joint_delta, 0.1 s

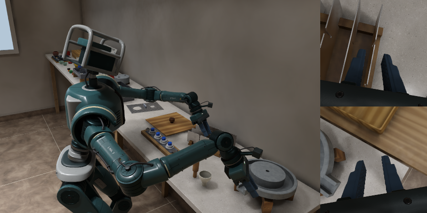R joints 76 67 -58 83 -119 78 35, 586 -511 195, 56 -23 -79, -39 -92 -1, 27. L joints 73 26 -67 84 -111 67 7, 605 41 105, 41 -43 -81, -71 -70 1, 27. Torso joints 373. Base. Camera 168 -1152 777, 13 91 -39, 99 -13 4

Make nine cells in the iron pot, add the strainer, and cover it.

L472502488496482472496500 B500500500
